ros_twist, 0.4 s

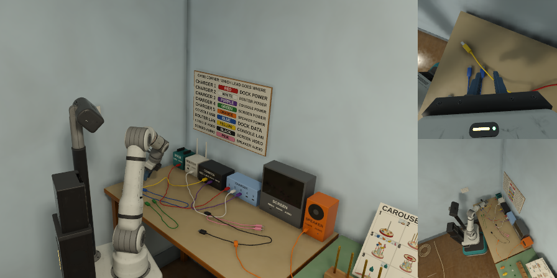R 301 462 80, -25 31 -92, 74 67 2, 27. Base. Camera -265 -1194 970, 46 81 -36, 87 -49 3

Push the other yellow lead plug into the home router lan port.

twist: {linear: {x: -0.163, y: 0.046, z: -0.029}, angular: {x: 0.02, y: 0.03, z: 1.20}}
gripper: {position: 0.027}
cmd_vel: {linear: {x: 0.000, y: 0.000}, angular: {z: 0.000}}
